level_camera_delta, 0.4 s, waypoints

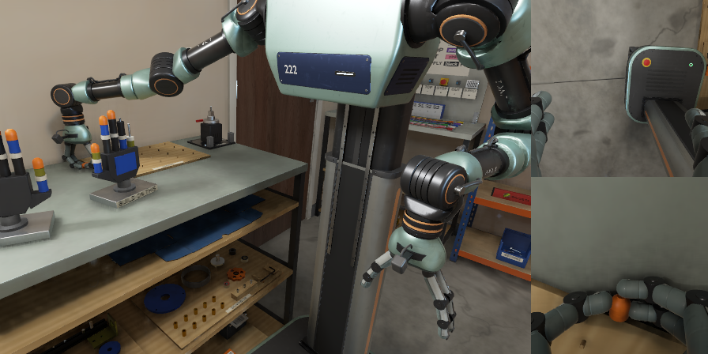R -579 375 994, 5 100 -1, -97 5 22, 8, tips 0 -15 129, 12 6 129, -12 14 130. L 265 407 461, 0 100 0, -68 0 74, 126, tips 0 75 145, 12 -74 147, -12 -74 147. Base. Camera 1226, 1 36 93, 100 -4 0

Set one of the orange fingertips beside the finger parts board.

R500496501500500501495t500503499i500498499m500496498 L500500500500500500500 B500501500
